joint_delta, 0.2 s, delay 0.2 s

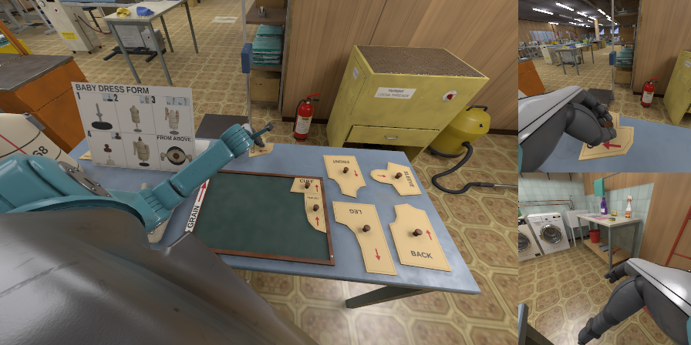R joints -23 0 -18 144 121 97 -58, 294 -311 89, 64 -18 -75, -33 -94 -6, 96, tips 15 -12 123, 21 106 124, 4 106 125. L joints 15 31 -8 111 -3 -74 96, 550 369 98, 57 -22 -79, -39 -92 -3, 11, tips 15 -33 125, 21 -59 125, 4 -58 126. Torso joints 315. Base. Head 38 50. Camera 126 47 566, 50 39 -77, 61 -79 0

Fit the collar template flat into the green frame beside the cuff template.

R500500500500500500500500 L479628484485790693299489t501494498i500504499m500501499 B500500500
